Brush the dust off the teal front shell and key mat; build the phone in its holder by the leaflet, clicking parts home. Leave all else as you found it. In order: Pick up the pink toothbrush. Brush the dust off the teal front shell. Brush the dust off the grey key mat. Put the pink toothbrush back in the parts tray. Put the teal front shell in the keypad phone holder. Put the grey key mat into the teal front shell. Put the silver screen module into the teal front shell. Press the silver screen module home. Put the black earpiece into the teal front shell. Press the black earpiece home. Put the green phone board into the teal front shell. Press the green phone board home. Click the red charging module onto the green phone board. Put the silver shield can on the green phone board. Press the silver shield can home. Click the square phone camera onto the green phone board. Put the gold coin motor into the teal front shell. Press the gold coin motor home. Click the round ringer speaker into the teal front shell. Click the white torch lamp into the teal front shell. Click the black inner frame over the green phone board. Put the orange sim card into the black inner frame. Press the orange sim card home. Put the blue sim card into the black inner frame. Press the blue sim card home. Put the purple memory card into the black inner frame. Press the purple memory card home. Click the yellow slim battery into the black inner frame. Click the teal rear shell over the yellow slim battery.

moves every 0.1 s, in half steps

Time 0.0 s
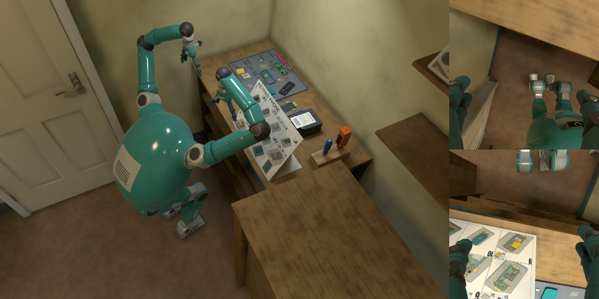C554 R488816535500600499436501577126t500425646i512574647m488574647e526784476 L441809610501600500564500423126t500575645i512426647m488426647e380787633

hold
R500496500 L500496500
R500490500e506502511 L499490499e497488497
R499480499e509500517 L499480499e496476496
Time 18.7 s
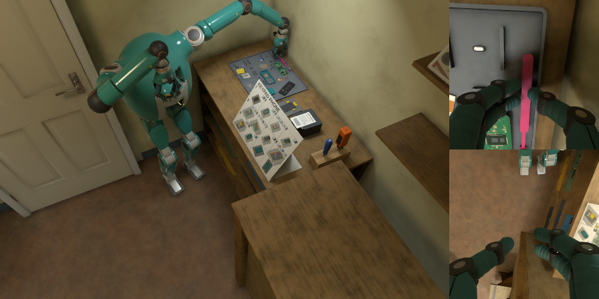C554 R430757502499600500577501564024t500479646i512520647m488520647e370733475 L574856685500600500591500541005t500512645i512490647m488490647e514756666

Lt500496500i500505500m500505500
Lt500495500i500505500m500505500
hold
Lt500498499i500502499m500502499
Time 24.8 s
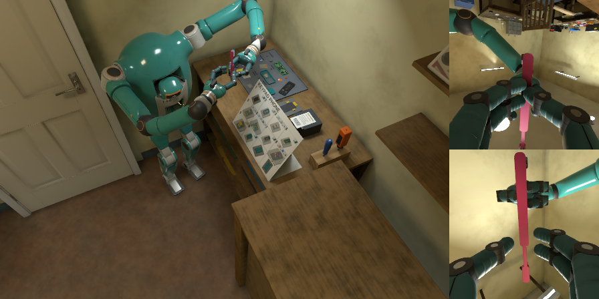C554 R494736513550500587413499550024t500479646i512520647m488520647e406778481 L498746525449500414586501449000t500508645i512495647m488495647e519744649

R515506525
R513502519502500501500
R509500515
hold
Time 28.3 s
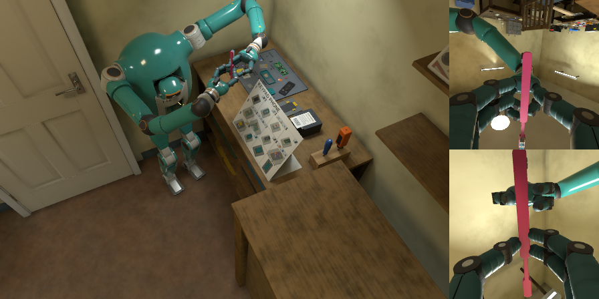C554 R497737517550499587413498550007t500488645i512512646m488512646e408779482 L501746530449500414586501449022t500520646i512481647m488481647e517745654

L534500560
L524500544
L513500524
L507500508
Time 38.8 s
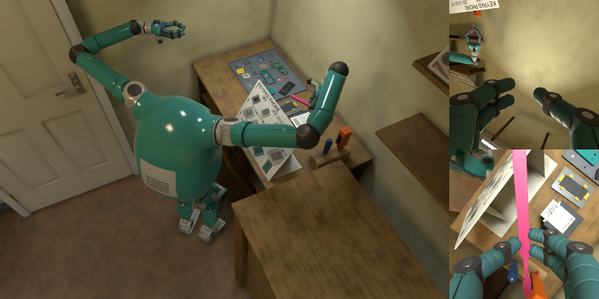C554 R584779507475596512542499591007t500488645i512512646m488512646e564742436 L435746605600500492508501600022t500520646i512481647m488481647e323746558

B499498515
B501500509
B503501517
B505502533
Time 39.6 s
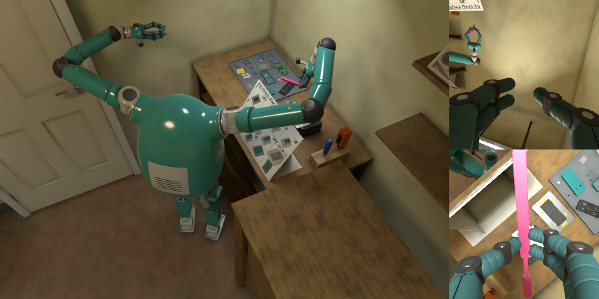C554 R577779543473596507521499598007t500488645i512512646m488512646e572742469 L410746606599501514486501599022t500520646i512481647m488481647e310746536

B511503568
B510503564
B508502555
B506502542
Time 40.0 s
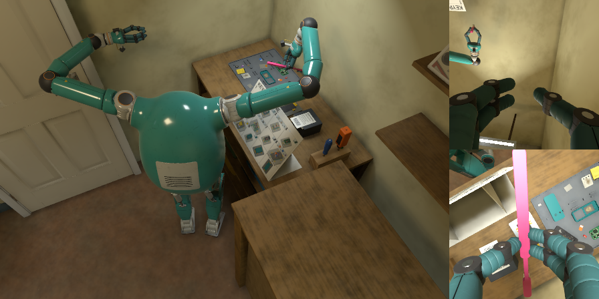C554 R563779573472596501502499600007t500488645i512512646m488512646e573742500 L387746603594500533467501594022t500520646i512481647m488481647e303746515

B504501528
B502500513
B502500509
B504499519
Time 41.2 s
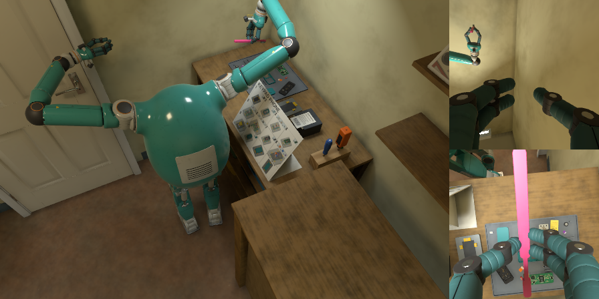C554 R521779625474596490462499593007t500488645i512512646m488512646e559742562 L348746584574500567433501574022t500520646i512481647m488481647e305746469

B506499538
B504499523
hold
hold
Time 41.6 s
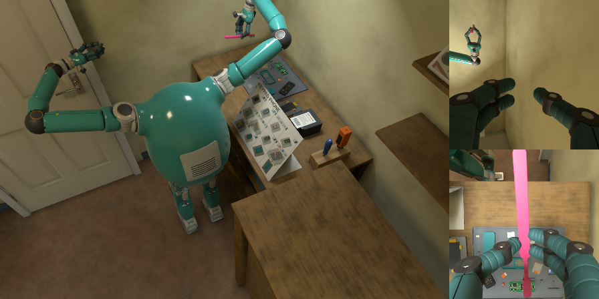C554 R511779634475596488455499589007t500488645i512512646m488512646e553742573 L341746578568500573427501568022t500520646i512481647m488481647e308746461

hold
hold
hold
R502530498
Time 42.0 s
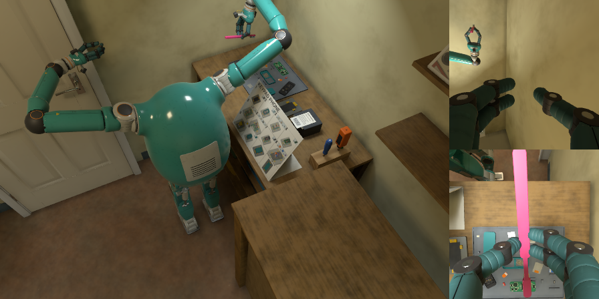C554 R511779633475596489455499589007t500488645i512512646m488512646e554742573 L342746578569500573427501569022t500520646i512481647m488481647e308746461

R505564497
R507594495500502500500
R509616496500504500500
R509626494500504500500
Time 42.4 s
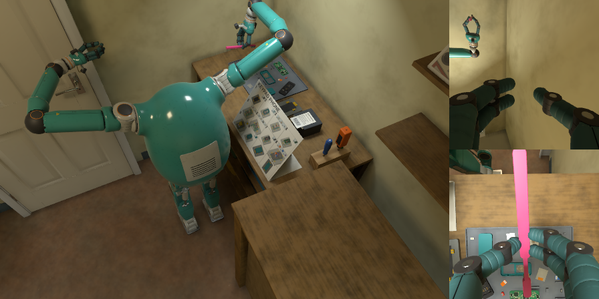C554 R513798632475596489456499590007t500488645i512512646m488512646e554740569 L342746578569500573427501569022t500520646i512481647m488481647e308746461

R509628494
R509628494502504500500
R509624494502504498500
R509610496
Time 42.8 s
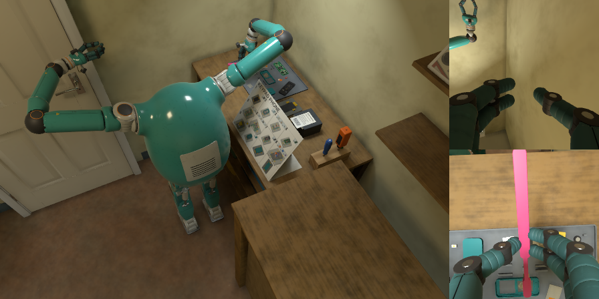C554 R515826630475596489458499591007t500488645i512512646m488512646e554742572 L342746578569500573427501569022t500520646i512481647m488481647e308746461

R507592497500502500500
R504568499
R500544498
R500522498
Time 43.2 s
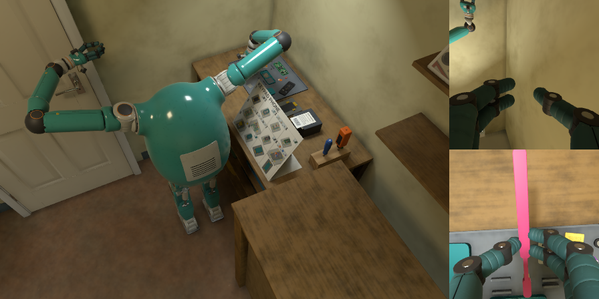C554 R516842630474596489459499591007t500488645i512512646m488512646e554747576 L342746578569501573427501569022t500520646i512481647m488481647e308746461

hold
hold
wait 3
R502498500
hold
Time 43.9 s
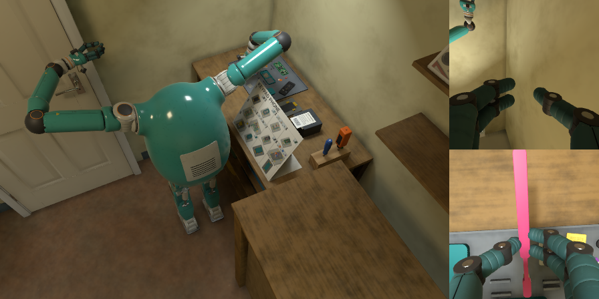C554 R516843630475596490459499591007t500488645i512512646m488512646e554747576 L342746578569500573427501569022t500520646i512481647m488481647e308746461

hold
hold
R511502508
R523506517t500523488
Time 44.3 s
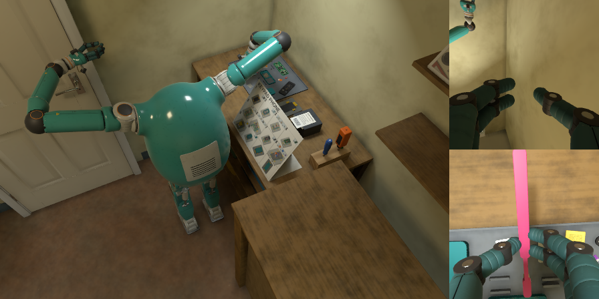C554 R518843631475596490459499591007t500488645i512512646m488512646e554747577 L342746578569500573427501569022t500520646i512481647m488481647e308746461

R534510524
R543510529
R546510532
R544512532500502500500
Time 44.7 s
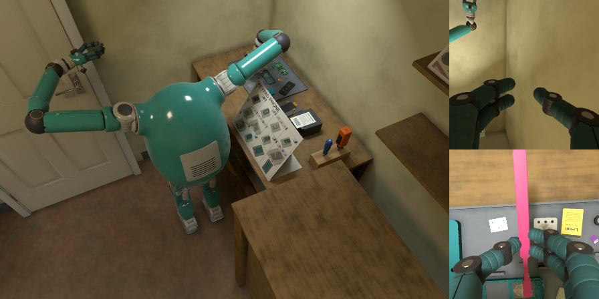C554 R527845637474596489459499591007t500488645i512512646m488512646e554751579 L342746578569500573427501569022t500520646i512481647m488481647e308746461

R540520531
R535524526
R523526517
R509524506
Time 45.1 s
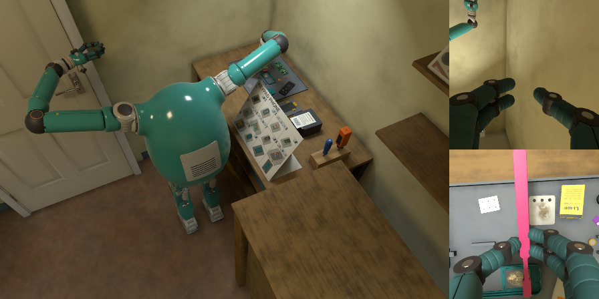C554 R533850642474596489460499592007t500488645i512512646m488512646e553756583 L342746578569501573427501569022t500520646i512481647m488481647e308746461

R502520500
R500516500
R500514500
R500512498
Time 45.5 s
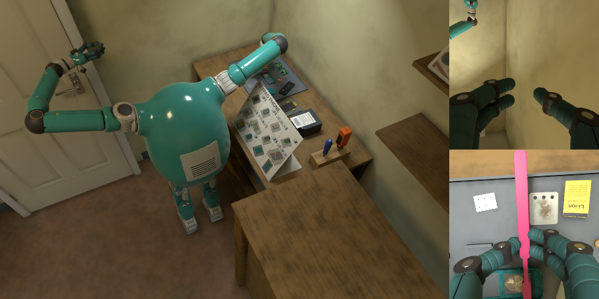C554 R533854642474596490460499592007t500488645i512512646m488512646e553758584 L342746578569500573427501569022t500520646i512481647m488481647e308746461

R504508491
R508502481
R514500474
R512500472
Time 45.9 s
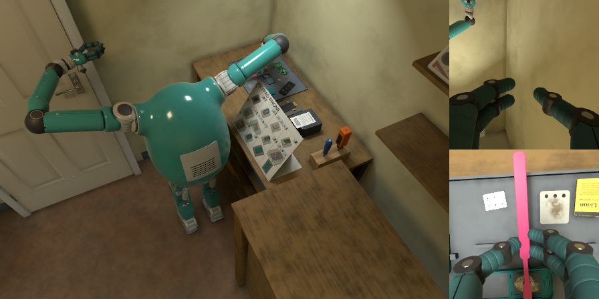C554 R535854637475596490460499592007t500488645i512512646m488512646e553756582 L342746578569500573427501569022t500520646i512481647m488481647e308746461

R511500476
R508500481
R500500500
R492502517
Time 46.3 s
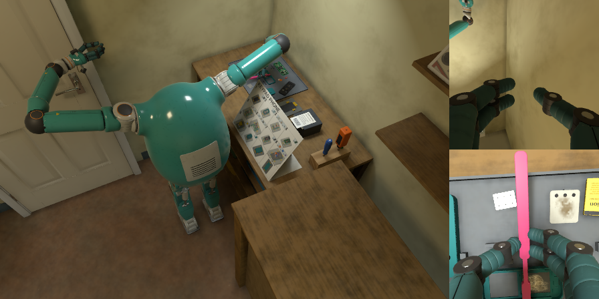C554 R536854636475596490460499592007t500488645i512512646m488511646e554754581 L342746578569500573427501569022t500520646i512481647m488481647e308746461

R486502530
R482500535
R485500532
R492500521i500478489m500480491
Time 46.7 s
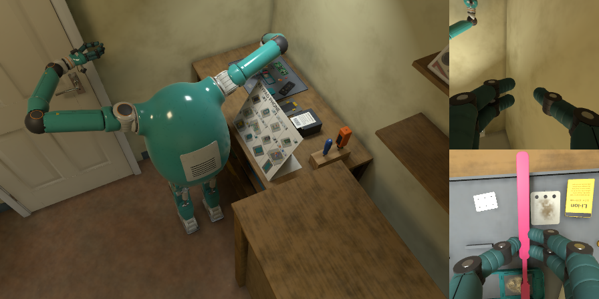C554 R533854642475596490460499592007t500488645i512512646m488511645e553758584 L342746578569500573427501569022t500520646i512481647m488481647e308746461

R499500504502500500500
R506500483
R512500470
R518500465
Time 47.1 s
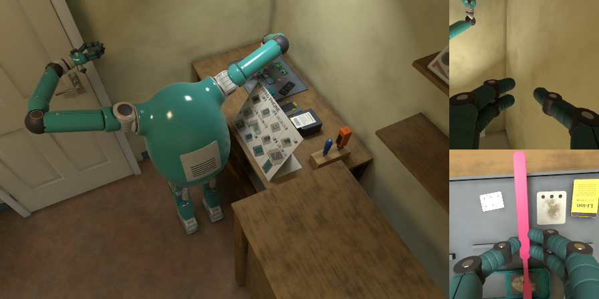C554 R535854638475596490460499592007t500488645i512512646m488512646e553756583 L342746578569500573427501569022t500520646i512481647m488481647e308746461

R515502468
R510502480
R500502498
R490500516
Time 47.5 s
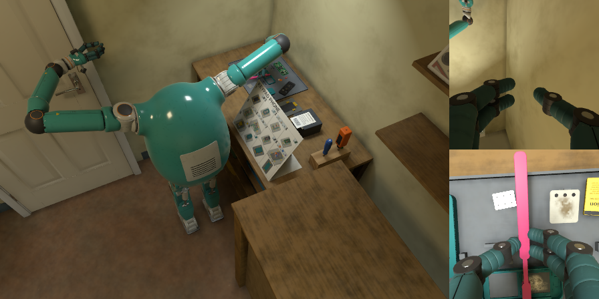C554 R536854635475596490460499592007t500488645i512512646m488512646e554754580 L342746578569500573427501569022t500520646i512481647m488481647e308746461

R484500529
R481500533
R482502529
R487500522
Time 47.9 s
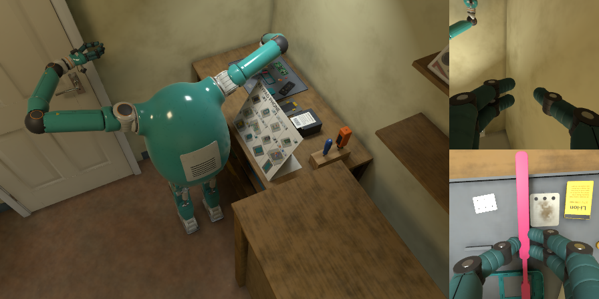C554 R532854642475596490460499592007t500488645i512512646m488511646e553758584 L342746578569500573427501569022t500520646i512481647m488481647e308746461

R498500502
R506500483
R511502468
R514502462
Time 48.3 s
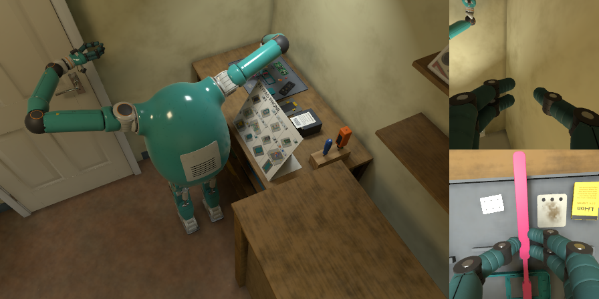C554 R534854638475596490460498592007t500488645i512512646m488512646e553756583 L342746578569500573427501569022t500520646i512481647m488481647e308746461

R511500468
R507500479
R500500498
R492502517
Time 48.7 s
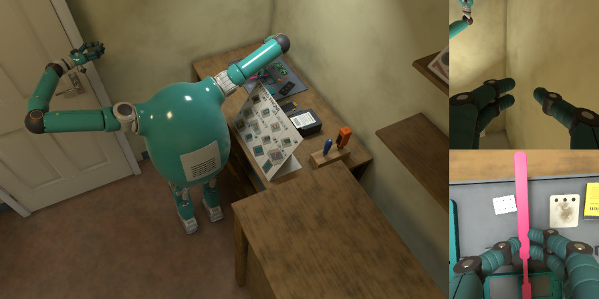C554 R535854635475596490460499592007t500488645i512512646m488512646e554753580 L342746578569500573427501569022t500520646i512481647m488481647e308746461

R486502530
R482500535
R484500529
R490500520
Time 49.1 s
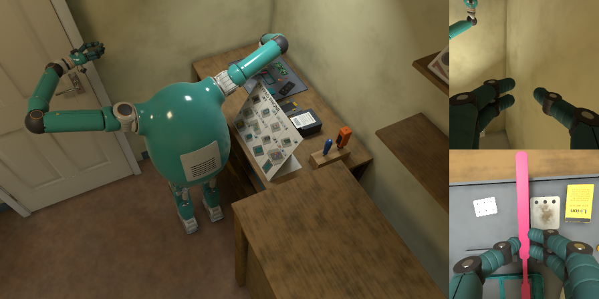C554 R531854641475596490460499592007t500488645i512512646m488511646e553758584 L342746578569500573427501569022t500520646i512481647m488481647e308746461

R500500502
R508500483
R514500470
R517500467
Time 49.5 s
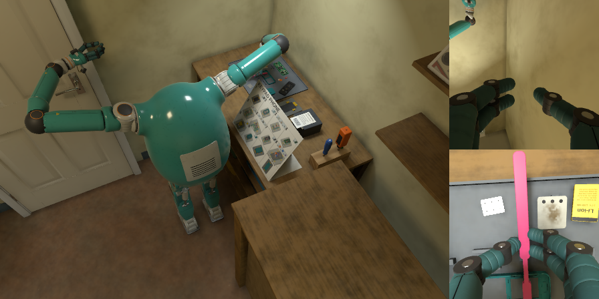C554 R533854637475596490460499592007t500488645i512512646m488512646e553756582 L342746578569500573427501569022t500520646i512481647m488481647e308746461

R514502470
R509502477
R501500496
R492500517
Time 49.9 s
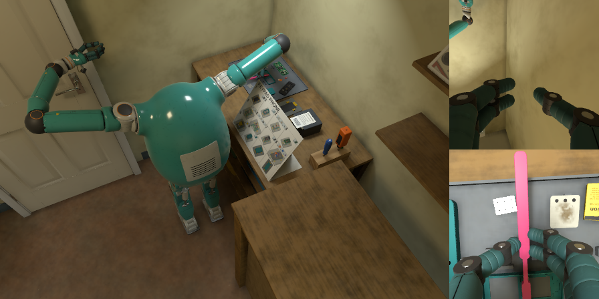C554 R535854635475596490460499592007t500488645i512512646m488511646e554753580 L342746578569500573427501569022t500520646i512481647m488481647e308746461

R485502532
R482502535
R486500530
R489498522
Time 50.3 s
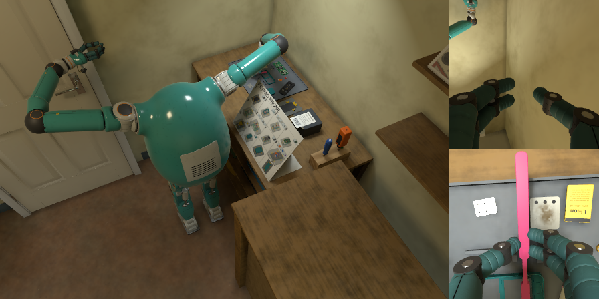C554 R531854641475596490460499592007t500488645i512512646m488511646e553758584 L342746578569500573427501569022t500520646i512481647m488481647e308746461

R496492509
R500482500
R499472496
R495464495
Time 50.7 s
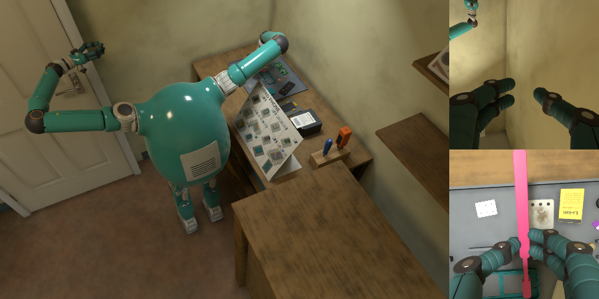C554 R531850642475596490460499592007t500488645i512512646m488512646e553756583 L342746578569500573427501569022t500520646i512481647m488481647e308746461

R475468481
R454478466
R444486457
R444490457
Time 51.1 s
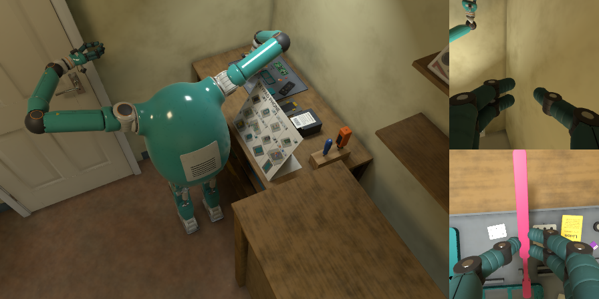C554 R521845634475596491460498592007t500488645i512512646m488512646e554750579 L342746578569500573427501569022t500520646i512481647m488481647e308746461

R456496466
R472498478
R486498489
R495500497
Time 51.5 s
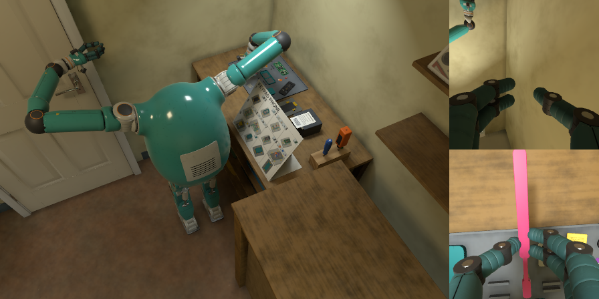C554 R516845630475596491460498592007t500488645i512512646m488512646e554748577 L342746578569500573427501569022t500520646i512481647m488481647e308746461

hold
R500500500
hold
R505490497500494500500
R510482492500486500500
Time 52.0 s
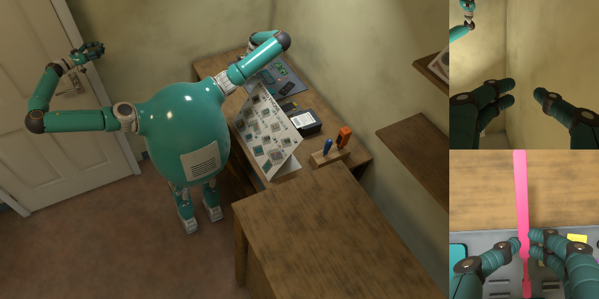C554 R516843630475596490457498590007t500488645i512512646m488512646e554747577 L342746578569500573427501569022t500520646i512481647m488481647e308746461

R518480483502462498500
R525484477507440497500
R532490472506428499500
R535494471504426501500
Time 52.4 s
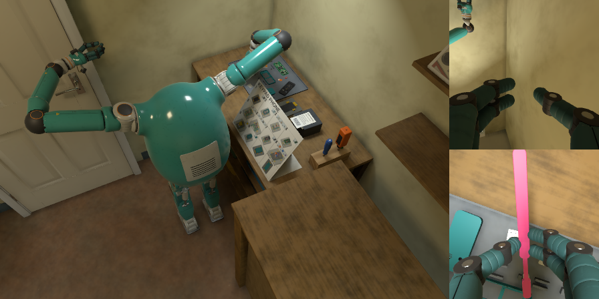C554 R522840624481597483422496562007t500488645i512512646m488512646e554744574 L342746578569500573427501569022t500520646i512481647m488481647e308746461

R535498471502426502500
R535500471502426502500
R535500471499428504500
R533500470497428505500
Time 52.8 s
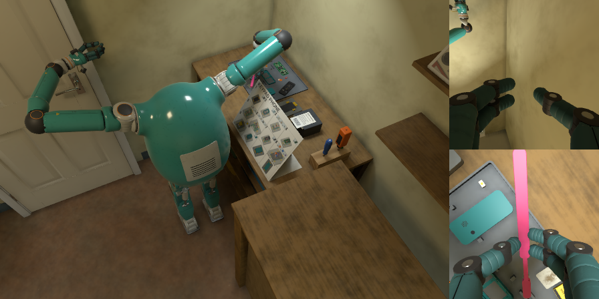C554 R530840617490596475401493512007t500488645i512512646m488512646e554742573 L342746578569500573427501569022t500520646i512481647m488481647e308746461

R535504471496426507500
R533508470496428509500
R528512475496444507500
R522514482497460505500
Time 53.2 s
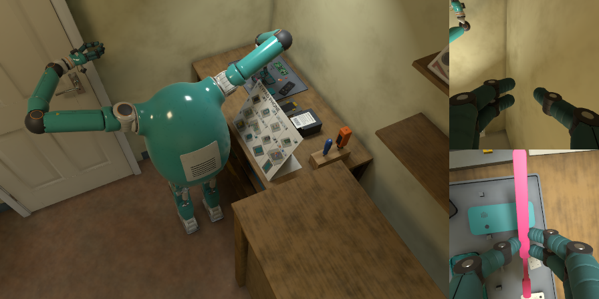C554 R537842611497595469407486466007t500488645i512512646m488512646e554741572 L342746578569500573427501569022t500520646i512481647m488481647e308746461

R515516489497478504500
R505514495
hold
R500502500
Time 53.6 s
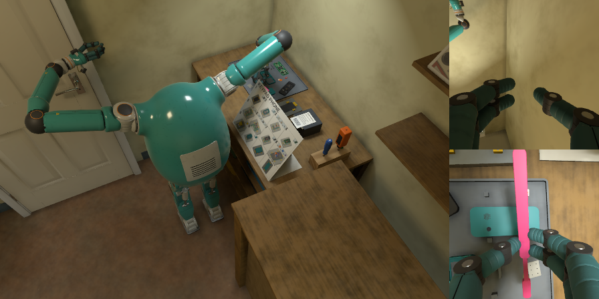C554 R538844610498595468409484461007t500488645i512512646m488512646e554742572 L342746578569500573427501569022t500520646i512481647m488481647e308746461

hold
hold
R493502513
R484502525
R476502536498500500500
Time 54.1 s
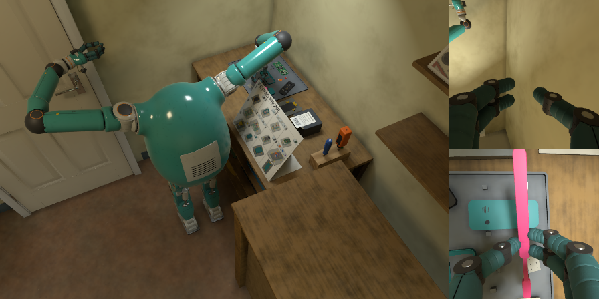C554 R536844614498595467409484461007t500488645i512512646m488512646e554744574 L342746578569500573427501569022t500520646i512481647m488481647e308746461

R472504543
R469504549498502500500
R469506549
R470514545
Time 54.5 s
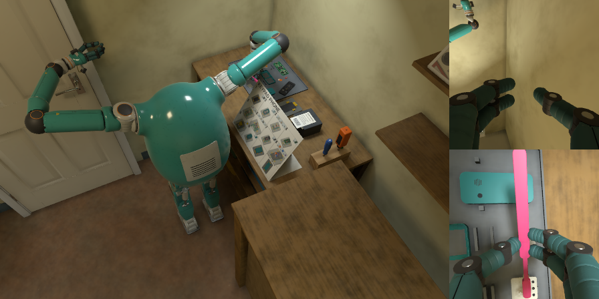C554 R529846624498594466409484462007t500488645i512512646m488512646e553753582 L342746578569501573427501569022t500520646i512481647m488481647e308746461

R472520537
R481522523
R492522509
R498520500i500478488m500480491
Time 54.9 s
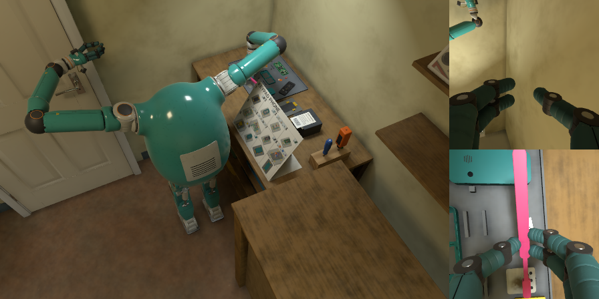C554 R526850628498594466409484462007t500488645i512512646m488512646e551760587 L342746578569500573427501569022t500520646i512481647m488481647e308746461

R498518498
R498514500
R500512500
R507508504
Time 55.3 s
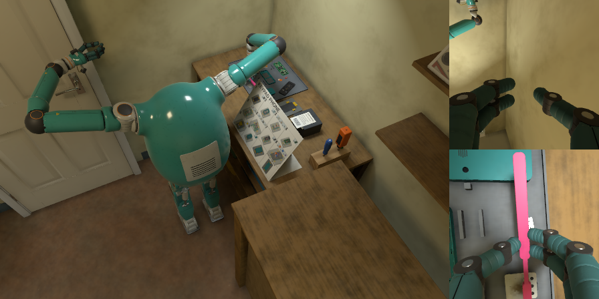C554 R526853628498594466409484462007t500488645i512512646m488512646e551761587 L342746578569500573427501569022t500520646i512481647m488481647e308746461

R515506505
R521504508
R523504509
R521504508
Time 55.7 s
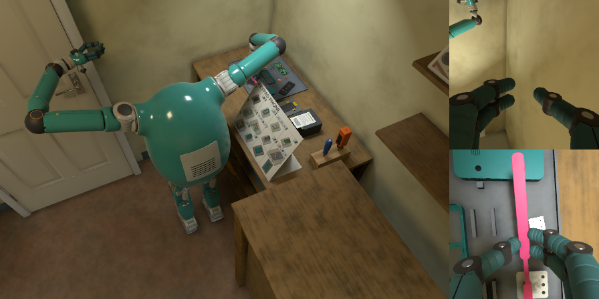C554 R530854630498594467409484462007t500488645i512512646m488512646e551762588 L342746578569500573427501569022t500520646i512481647m488481647e308746461

R515504505
R500502500
R485500493
R476496489
